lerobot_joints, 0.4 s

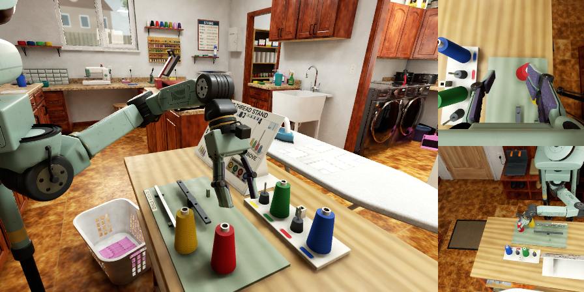R joints -38 104 68 111 63 74 10, 626 -266 166, 2 -50 -87, -100 -4 0, 62. Torso joints 618. Base. Camera 383 -638 448, 42 83 -36, 89 -45 2
{"j1.pos": -38.3, "j2.pos": 104.4, "j3.pos": 68.4, "j4.pos": 111.0, "j5.pos": 63.4, "j6.pos": 74.5, "j7.pos": 9.7, "grip.pos": 52, "t1.pos": 617.7, "forward.pos": 0.0, "left.pos": 0.0, "turn_left.pos": 0.0}

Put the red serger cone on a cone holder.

{"j1.pos": -38.4, "j2.pos": 105.8, "j3.pos": 67.9, "j4.pos": 118.6, "j5.pos": 64.2, "j6.pos": 70.8, "j7.pos": 1.8, "grip.pos": 52, "t1.pos": 617.7, "forward.pos": -0.2, "left.pos": 0.1, "turn_left.pos": 0.0}
